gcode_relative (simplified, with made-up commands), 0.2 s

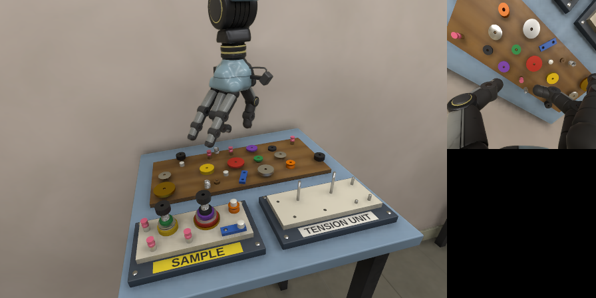R 720 -229 105, 0 4 -100, -3 100 4, 58, tips 0 -50 175, 30 124 157, 0 31 160, -30 124 157. Base. Camera 307 201 382, 64 -59 -50, -71 -70 -8

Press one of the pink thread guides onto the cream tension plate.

G91 G1 X10.0 Y2.8 Z-19.9 A0.2 B0.0 C0.0 S39.8
M100 (thumb) 0.0 7.1 -10.7
M100 (middle) 0.0 -3.4 0.6
